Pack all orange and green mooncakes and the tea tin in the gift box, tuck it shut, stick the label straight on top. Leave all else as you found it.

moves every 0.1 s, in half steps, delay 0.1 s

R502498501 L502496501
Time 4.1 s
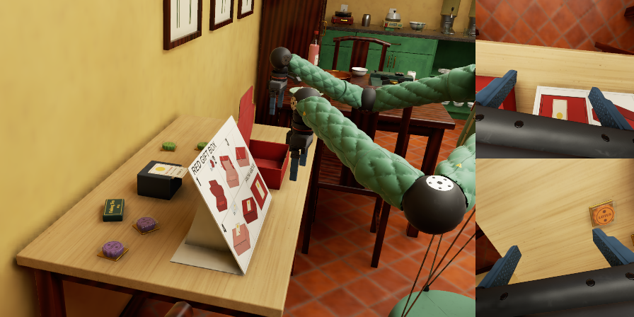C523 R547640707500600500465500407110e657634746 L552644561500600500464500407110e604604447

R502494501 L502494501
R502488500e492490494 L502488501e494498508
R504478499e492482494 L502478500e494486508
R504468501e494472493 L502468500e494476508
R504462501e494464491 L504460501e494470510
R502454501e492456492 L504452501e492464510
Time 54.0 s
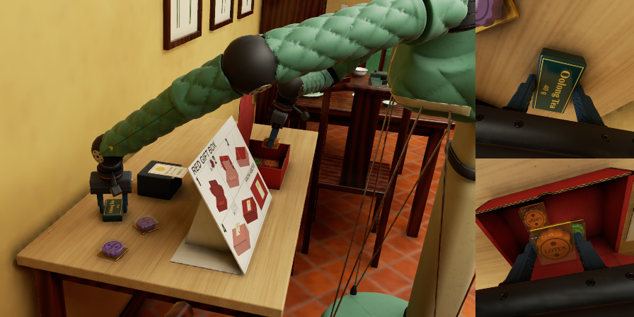C523 R536648622480598505477500403057e606603733 L417673540497598521401500483054e510546476

R497566458e491532459
R498572482e505524475
R500570496e510516485
R500562504e509512489
R496548504
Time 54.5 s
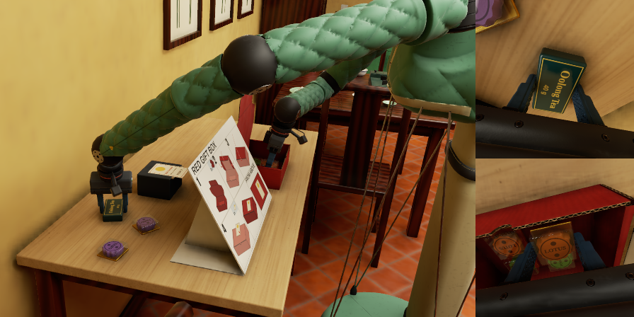C523 R535666614480598504478500403057e605611723 L417673540497598521401500483054e510546476

R496528502
R498516502500500500512
hold
hold
hold
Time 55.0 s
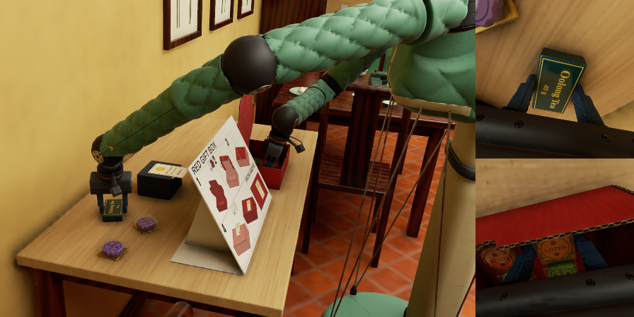C523 R534672615480598504478500403060e607613722 L417673540497598521401500483054e510546476

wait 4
R502498502
hold
hold
R504486502 L504484500
R508470501 L506470501
R510446503500498502500 L517446506498496500500
R515428506500492502500e482476518 L530428517498492500500e496456484
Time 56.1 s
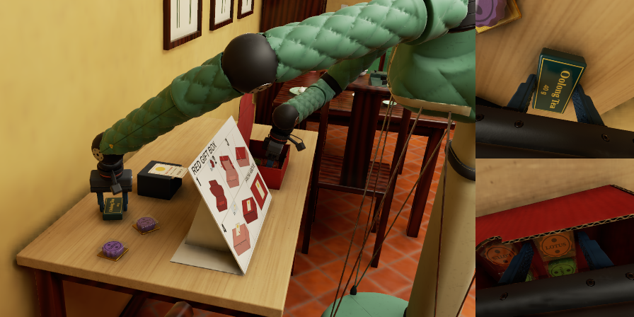C523 R534670615480598504478500403069e607612723 L417671540497598521401500483054e510544474

R518416520498480502500 L547416527500488500500e499442476
R521418540498468502467 L560416535500484500500e501442476
R523426562498458504500 L567412541500482500500e505438475
R527438577496452504500 L567412539500482498500e506444479
R530448589496448504500 L569410536500482498500e506446481
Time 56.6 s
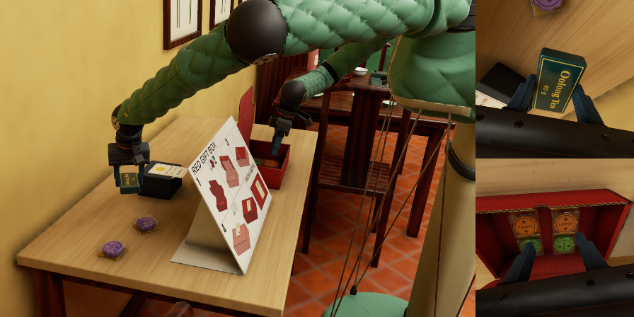C523 R539650622477597499499498400050e607600736 L429651547493598520404499471054e512526464

R533460593496448504500 L570414534500484498500e510452479
R531464597497446506500 L570410532500482498500e510452479
R533470597494446505500 L572412528500482498500e512452481
R533470597496448504500e581394575 L571410526500482500500e510452485
R534472599497448506500 L575414524500482500500e512458484
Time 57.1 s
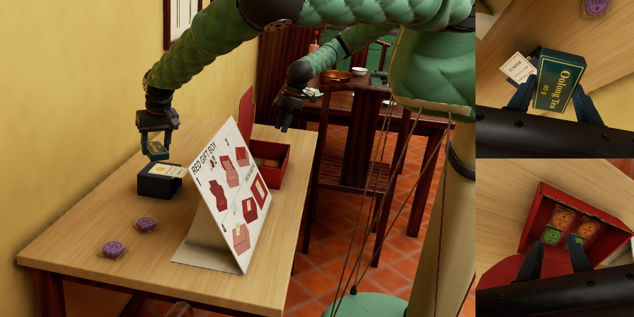C523 R547639647477596484547496412036e625573763 L447628555490598518410499456054e516510455

R534474599496448504500 L579418521500482498500e514462484
R534472599496448504500 L579418519502482498500e516462482
R536476599496448504500 L586428516500482498500e516470482
R535474597497448506500 L592434515500482498500e516474482
R535474593497448506500 L599444517500482498500e511476491
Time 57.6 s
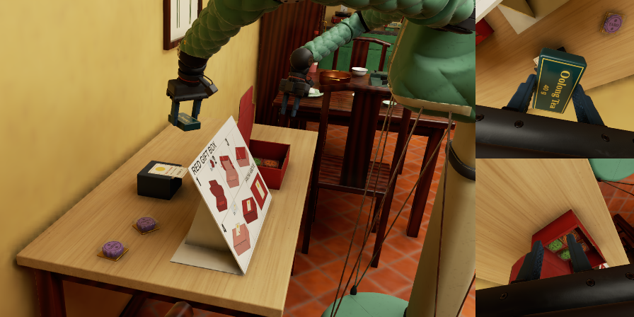C523 R555633673483594471582497443036e649547777 L468607561487598517419500441054e522498447

R532476587496452504500 L603452520500482500500e507480493
R524482566498464502500 L605466524500482500500e498488504
R517490542498476502500 L606480530500482498500e489494513
R508496519 L601498537500484498500e476502533
R502496504500496500500 L602510545500482498500e465508544
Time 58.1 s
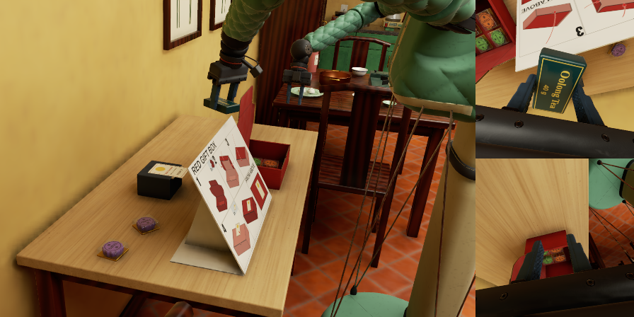C523 R562628693491593463597500476036e664532780 L494597567485598514430499429054e525493445

L597522551500482500500e453516564
L587530556500482500500e446526575
L580540563502482500500e442536587
L574550568502482500500e439546602
L562560569502484500500e442556609
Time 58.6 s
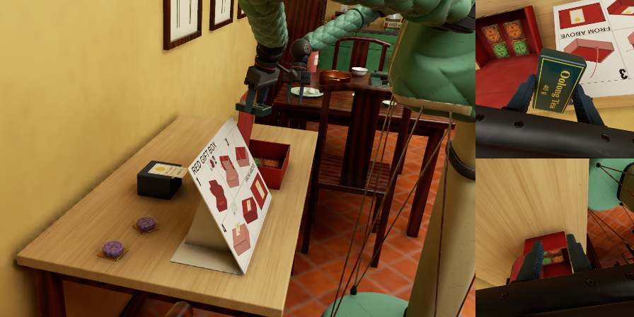C523 R563628694492593463597499477036e665531780 L518604582483598511443499418054e513498462

L550566571500484500500
L539568572502482500500
L533574573502482500500e464580607
Re494512499 L522576572502482500500e472576604
L516580571500482500500e479578601
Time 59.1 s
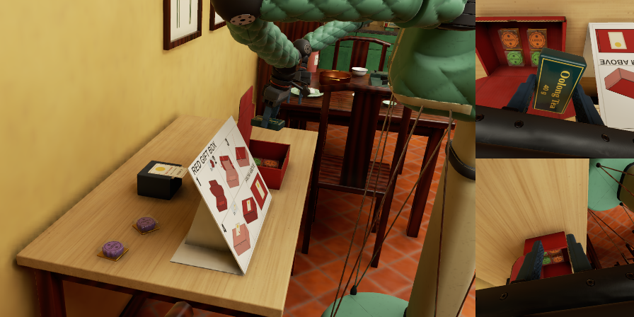C523 R562628694492593463597499477036e665532780 L529620600482598509455500411054e501516489

L506578570500482500500e488578592
L502586566500482500500e496584589
L495582565502484502500e501578580
L493584559502486502500e504572572
L492582539502490502500e508564553
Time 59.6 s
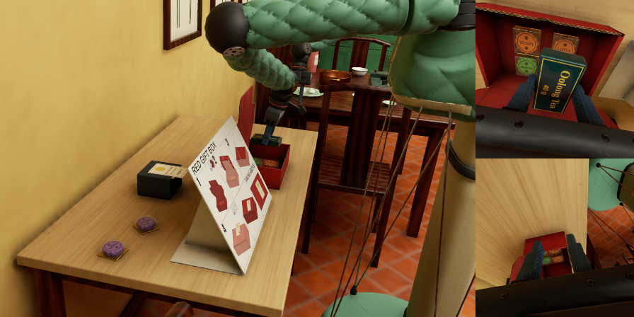C523 R563628694492593463597500477036e665532780 L531644621480598505472499404054e498536513

R502496498 L492574521502494500500
L493566509
L494550501
L494534497500500502500e506522513
L498518496500500502512
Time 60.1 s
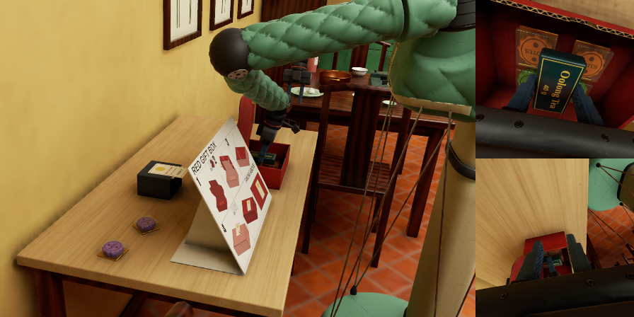C523 R563628694492593463597500477036e665532780 L529662628480598505477500403054e500550521

hold
L500498498500500500500
hold
hold
L502498498
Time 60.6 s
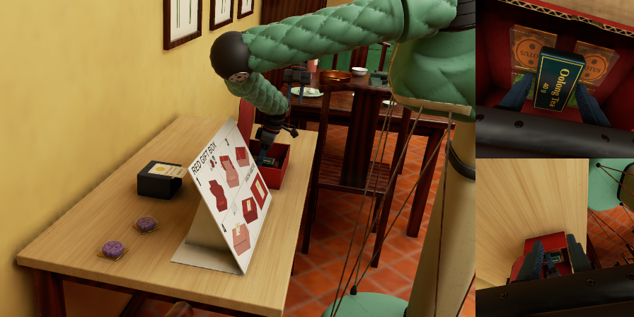C523 R563628694492593463597500477036e665532780 L528666627480598505477500403066e500551521

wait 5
R501496494
hold
hold
hold
R489494495 L504486496
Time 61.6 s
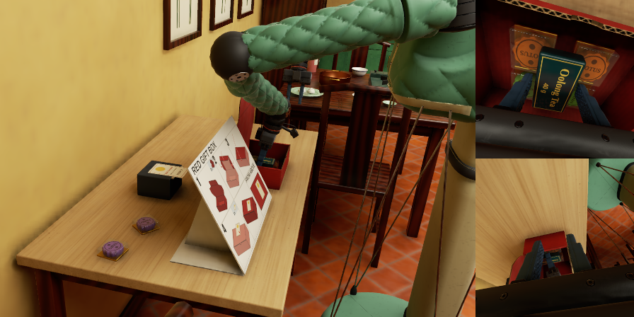C523 R563628693492593463597500477036e665532780 L528666627480598505477500403066e501551521

R475490491 L507470495
R450484484 L511446489500508500500e491464495
R431478480 L512428481498518500500e487444489
R416476473 L508420469498532498500e485426478
R412476468 L507420459498544498470e486414467
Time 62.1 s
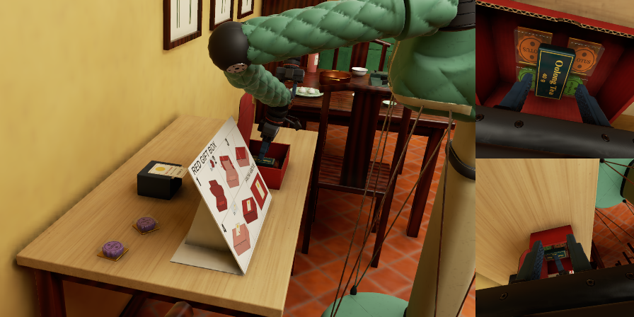C523 R552625691492593463597499478036e656537779 L530656625480598506471500404066e499544519

R409476462 L504418449496552498500
R415480458e403538479 L504422443496556496500
R424484450 L501424439496558496500
R435490447 L497426438496558496500
R455496457 L489428439496556496500
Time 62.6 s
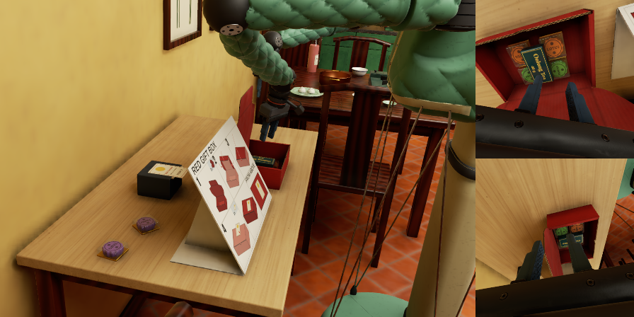C523 R530620681492593463597499478036e634546775 L531636613486598511431498427036e497519505

R474498471 L479430442496556496500e519432419
R490498487 L468432447496556498500e523442423
L458436453496556498500e525456425
L443444464496556498500e523470437
R502498498 L430456470496556496500e519472456
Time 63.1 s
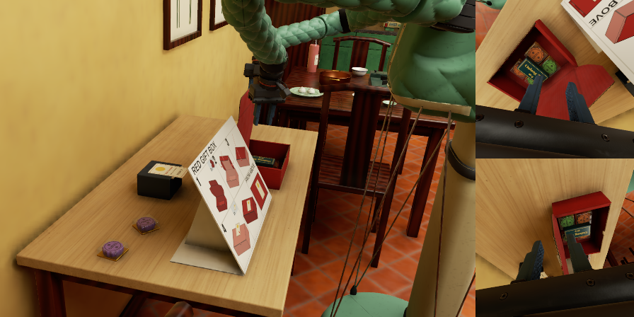C523 R522620675492593463597499477036e625550772 L524618599494599513404498471036e502501485

L423468477496556496500
L423480481498552498500
L444492484498538498500
L464498488498524500500
L485498492498512500500
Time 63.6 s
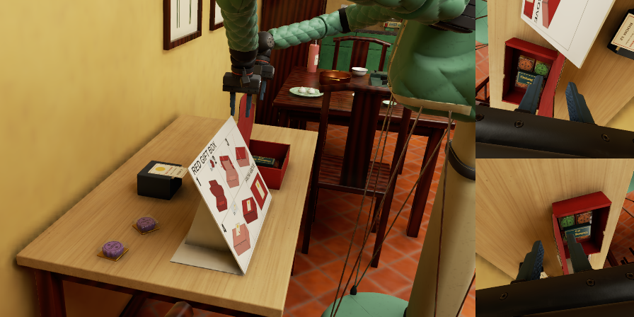C523 R522621675492593463597499477036e625550772 L506612593501599511401500514036e506495476

hold
hold
hold
R501506494500500500497 L502508500500500502497
R501518490500500500497 L502520500
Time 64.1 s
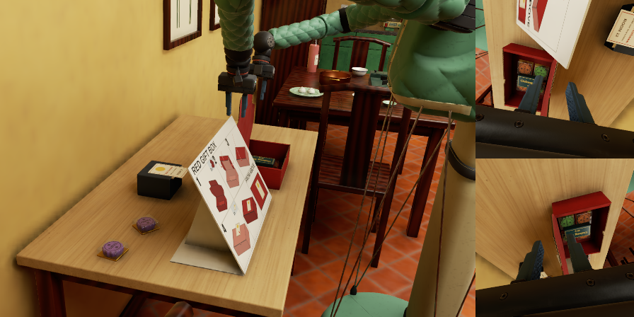C523 R522620675492593463597500477036e625550772 L503611592503599510402500522036e506494476

R498534484 L502538502e488526519
R498544480500500500497 L500550504502500500497
R497548478 L502554504e489556513
R498542480502500502497 L502544502500502500497e494570501
R500530484 L504532500
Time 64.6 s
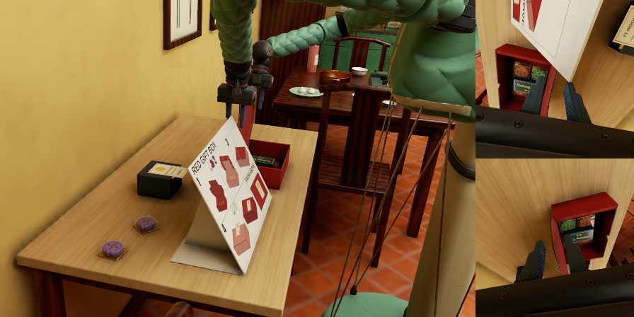C523 R522630671492592463597499478030e622556770 L503622594502599510403500522030e505502479

R501514488500500500497 L502516500500500500497
R503504494 L504508500
R502500498500500500497 L504502498500500500497
hold
R502496498500500500497 L502496498500500502497
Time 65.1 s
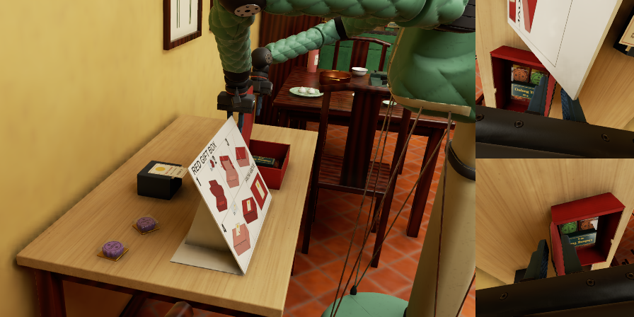C523 R521635669492593463597500478021e621558769 L503627594503599510403500523021e504508479

R502496498
R502496498500502500497 L502498498500500500497
hold
R502498498500500500497 L502498498502500500497
hold
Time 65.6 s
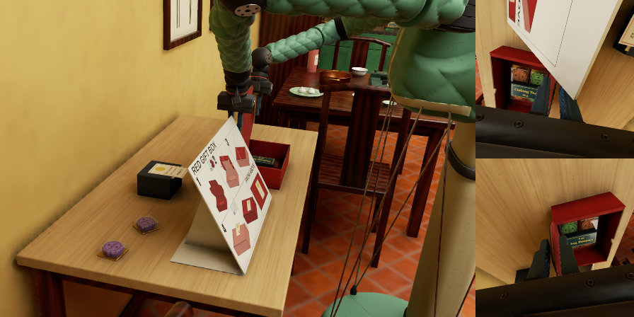C523 R521635669492593463597499477015e621558769 L503627594502599510403500523015e504508479

R502496496502500500497 L502498496500500500497
L502496498
R502496498500500500497 L502496498500500500497
hold
R504498498500500502500 L504498498500498500500
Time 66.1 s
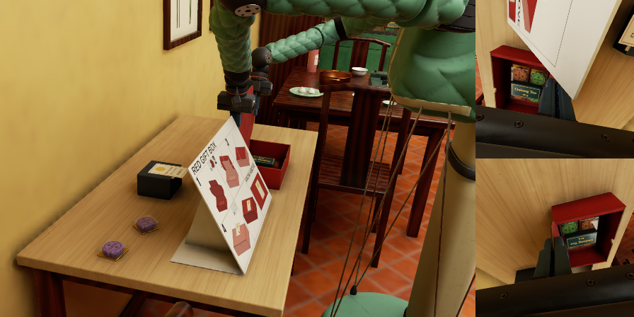C523 R521635669492593463597499477003e621558769 L503627594503599510403500523003e504508479

R508498497498506504500 L508498497500492502500
R511498495497516506500 L512498497503484506500
R519500492493528513500 L522498495505472509500
R527500489490540517500 L530498495506460513500
R533500486486546522500 L536500494508452515500
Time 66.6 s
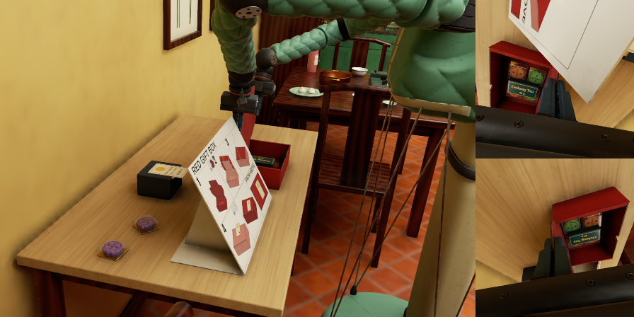C523 R523635668483591463594504466003e626558770 L505627594498599512401496511003e505510477

R532502484487550524500 L536504496510448515500
R528504483485552526500 L534504496512448513500
R526504481483552524500 L532506498515446510500e505546491
R522504479482552522496 L528504501517446510500e507552491
R520504480482552522500 L525504505519446508500e509560491
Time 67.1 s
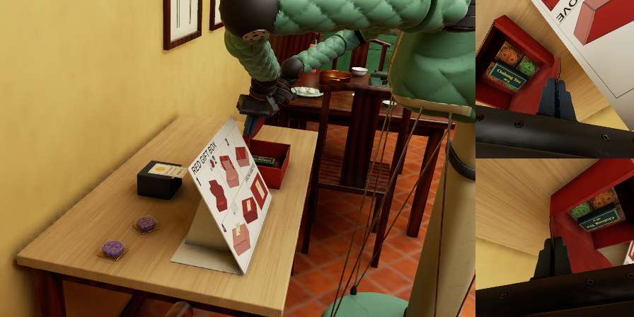C523 R530636665449580468568515428003e644564771 L514628593479597515407485466003e507520473

R516504478482552522500 L523504507519448508496e509566495
R513504476480552522508 L519504508519448508500e508562497
R511502473481550524500 L517502510521448508497e509562505
R509502475481552524500 L515500510521446508500e509564509
R509504475483552524500 L518500512521446510500e508566515
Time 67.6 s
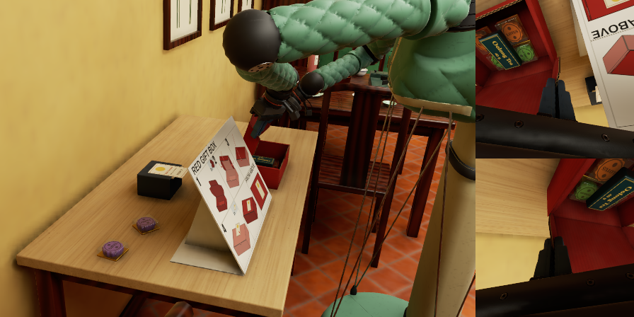C523 R534637660427566486530513405003e656585761 L519630595466592517431487429002e509536472

R507504475487552526508 L518502514521448512500e507568523
R507508477489550529500e533612400 L520506514522452516508e509572525
R509512477492544533500e535600401 L523510509522458520500e513574525
R514516482496532537500e543572419 L527518505519472526500e513570525
R521520488502518538508e543546441 L530522499514484533500e513562525
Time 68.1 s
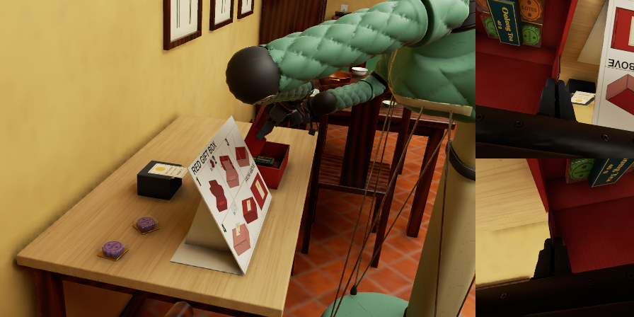C523 R536639654412545518480501402003e667612739 L524631599447584513476499403003e511554478

R519518492506504532500 L526518495507496529500
R516516496507498521500 L520512496503504522540
L510506497501504512540
R504504498500498502500 L504502498500502504520
R502502498
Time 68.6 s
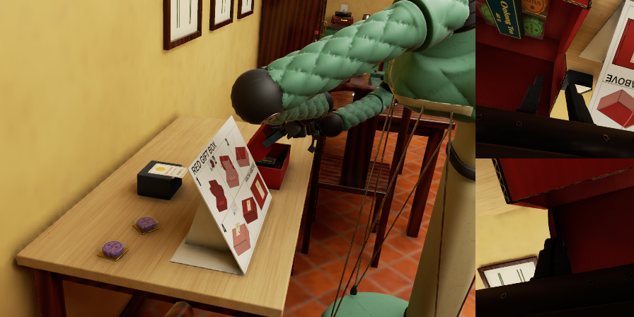C523 R539643653406522525474498403003e675617731 L529636599430569516480502402043e514565482

hold
hold
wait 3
L512490497
L524482495500500500526
L542470497498504498500e493494511
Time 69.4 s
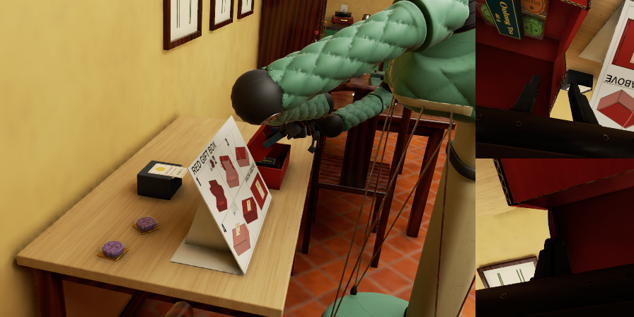C523 R539643653406522524475498403003e676617731 L530635598430569516480502402044e514565482

L555462504494510497500e486490522
L561458519487522495500e478482539
L561458537481534492500e470472556
L552456548475542491500e461454567
L545452555475546489500e460438571
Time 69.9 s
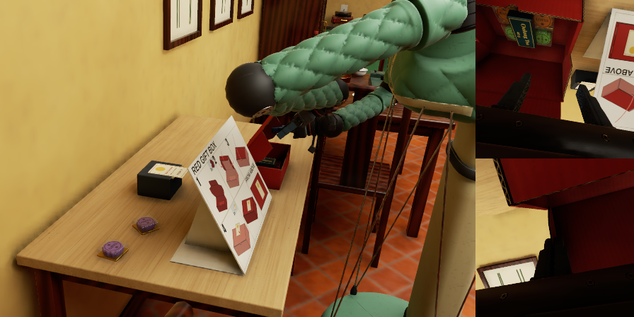C523 R539643653406522524475498403003e676617732 L541627601434572519469496405070e510562490

L534444554473548489500e459422567
L522438550473546489500e462412557
L509432545473546489500e465398544
L495430541474546487500e473388529
L480436537474546487500e479384512
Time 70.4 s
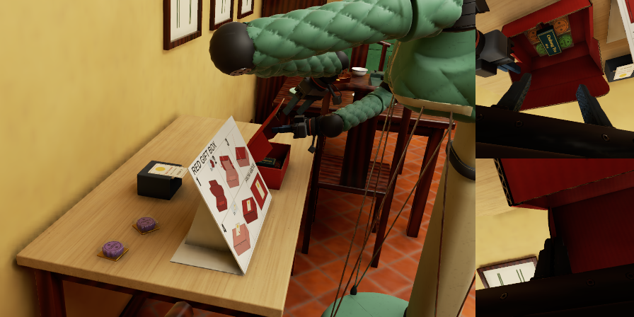C523 R539643653405522524475498403003e676617732 L550612616452584524429479433070e499541507

L467438532473548489500
L455450527473548489500
L442462525473548489500
L434484520474546487500
L433506514475546489500
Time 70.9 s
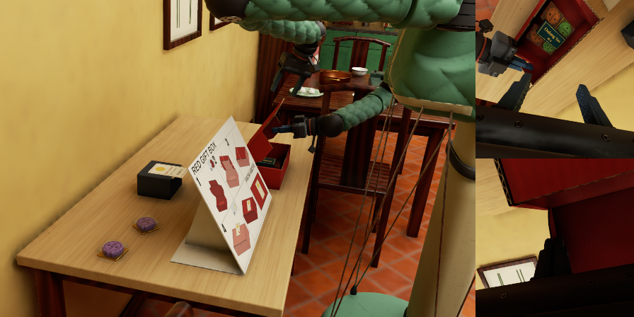C523 R539643653406522524475498403003e676617731 L540599625471594518406476476070e496513510

L439528509475546489500e500472516
L450542506475544489500e497484527
L478550501481534488500
L504554496486522487500
L525556491492512487500
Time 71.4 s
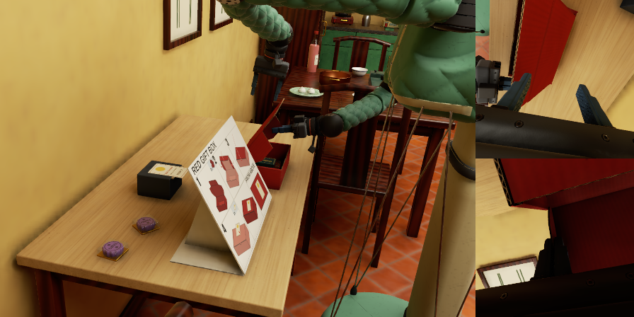C523 R539643653406522524475498403003e676617731 L527605628485599506402485515070e496507514

L535556488495504489500
L531558488497500490500e499544512
L523564491497500490483
L509568495499500494500
L498566498500500498500
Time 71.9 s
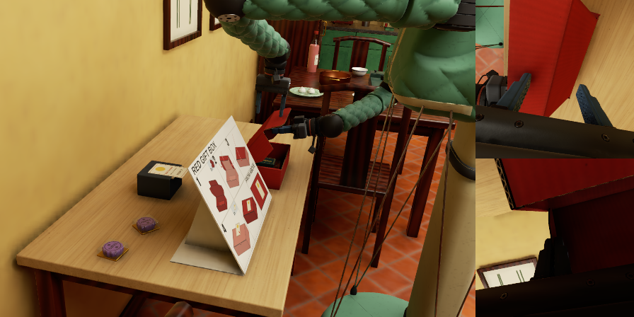C523 R539644653406523524475498403003e676617731 L533621626499600500403499523070e495517517

L494550499
L494532499
L498516498
hold
hold
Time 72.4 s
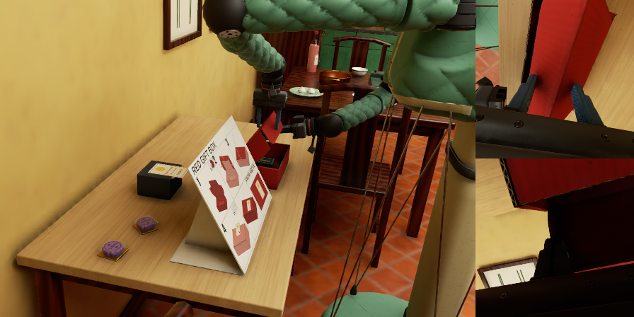C523 R539643653406523525474498403003e676617731 L532632626501600500403501524053e496525518

hold
R504496498500500500490 L494502501503502512490
R502496498500500500540 L488506503506504519500e497492512
R504496496500500500540 L490504501504504516500e500498514
R502496496500500502540 L496502500e498500504
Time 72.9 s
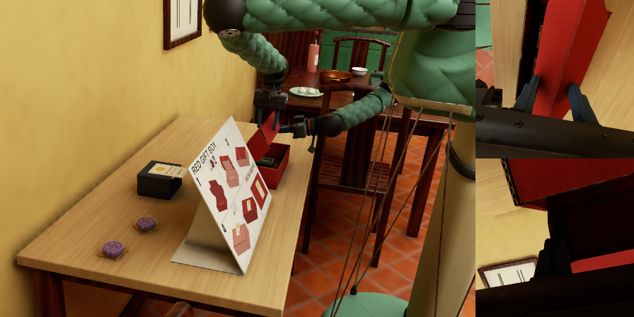C523 R539643653406523525474499403003e675617731 L531633627494600502403494525043e496524519

R502498496500498502540
R504498496498498500540
R502498498498500500540
R502498498500500500520
hold
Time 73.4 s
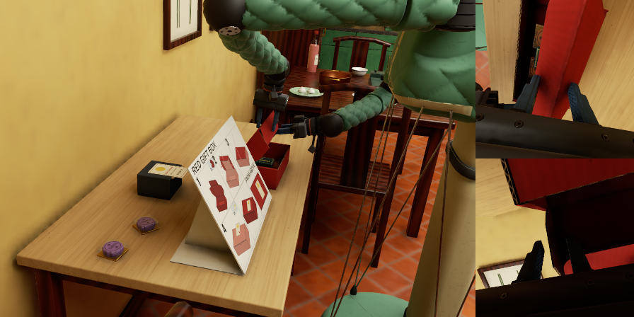C523 R539643653406523525474498403043e676617731 L531633627492600502404492526044e496524520

R504496498
R515494494 L500500498502498502500
R531490492
R556484494e528484513
R573476502500500500494e537470526 L502500498500500502500
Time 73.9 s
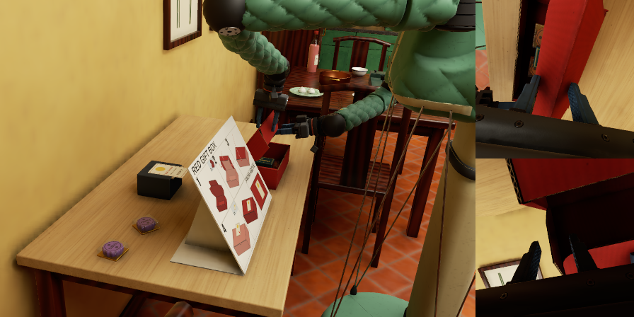C523 R542642652406523524475498403044e678617731 L530633627491600503404491526044e496524519

R573468522504498502500e540450546 L504502498501500506500
R555464544508492503500 L508506497503500510500
R519456560517484504500 L513512494504500516500
R485452564525476503500 L517518494505500524500
R448452558531470505500 L519524492507500529500
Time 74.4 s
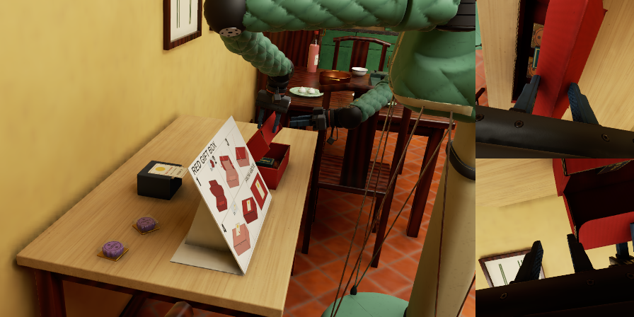C523 R556635660404520520480504402038e687601745 L532635626485599504405484526044e496525520

R425460547533466506500e447422568 L521528492510498533500
R409466533535466506500e437442551 L521532492510498535500
R402468521535466506500e436456538 L521532492510500535500
R400472506535466506500e435474526 L515530494510500533500
R397474496537464506500 L515530494510500531500
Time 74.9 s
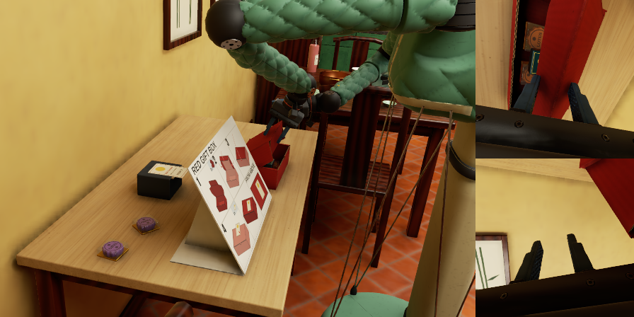C523 R537625672401513496508532406038e674583761 L537642625457590511413456523044e497534528

R399480481535464504500 L513524494509500527500
R398484472535464504500 L512522497509500523500
R402490457535464504500e399500500 L508518497506500519500
R405498447537464506500e390502493 L508514497504500514503e509538505
R416510437535466506500e391508484 L507506495497500490500e503514477
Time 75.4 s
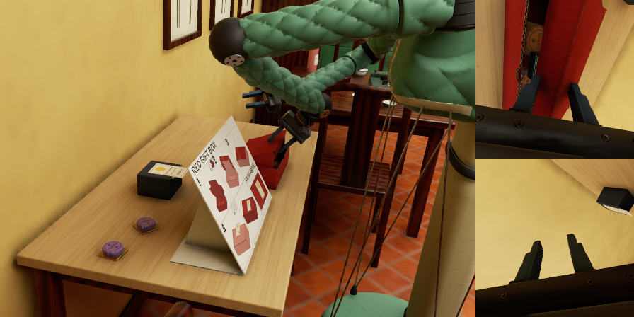C523 R509621667406514469533561428038e653581763 L539649624438576517426436520044e499546535

R423520424535464504500e389512477 L511502495492500465505e495486460
R438530417535464504500e388506475 L511498495489500453500e491468459
R448540413537464504500e382494475 L515500494488500449509e491468461
R462548416535468504500e381478478 L517504494488498451500
R473550423531470504500e383466477 L519504494488498451510
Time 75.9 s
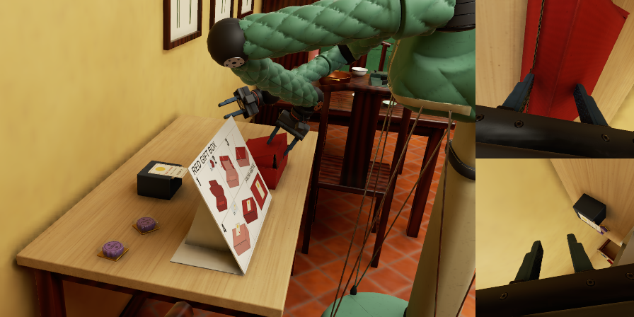C523 R490628648419523446547581465038e625582758 L542651624461591510412459524062e498543527

R485542441525476503500 L521510493489500455500
R494526462516484502500 L518512496489500461500
R502512480 L516516496493500471500
L510516499496500482500
L506520497499500490500
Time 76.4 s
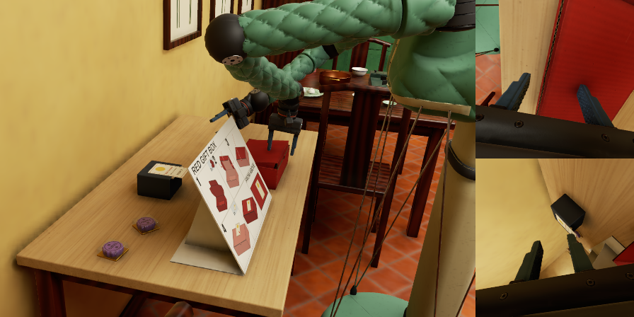C523 R485638635429532437548587489038e607576755 L546653623496600501403496526072e498541522

L504518498
L502512496
hold
R500496498
hold
